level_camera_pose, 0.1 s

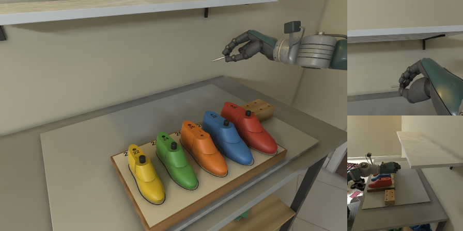R 165 194 640, -80 55 25, -8 -51 86, 6, tips 15 36 124, 24 56 126, 6 58 125, -10 42 56, -22 42 51. Base. Camera 1226, -1 54 84, 100 1 0
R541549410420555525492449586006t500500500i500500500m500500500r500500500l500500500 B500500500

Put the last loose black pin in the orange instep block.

R533548404426564522485453587000t501506498i499495498m500496498
